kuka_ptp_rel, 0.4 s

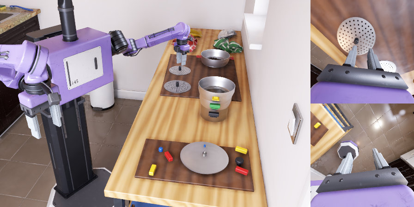R joints 161 51 30 85 85 121 -31, 483 -399 358, 0 0 -100, 8 -100 0, 60. L joints 130 136 80 89 -68 -136 -100, 124 728 80, 2 -1 -100, 98 -21 2, 34. Torso joints 735. Base. Camera 1181 -736 871, -56 64 -52, 75 66 0

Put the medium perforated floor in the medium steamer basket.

R: PTP_REL {A1 0.11, A2 -0.02, A3 -0.01, A4 0.03, A5 -0.01, A6 0.09, A7 -0.02}
L: PTP_REL {A1 1.00, A2 -0.23, A3 0.29, A4 -2.54, A5 -1.28, A6 -0.43, A7 -1.77}
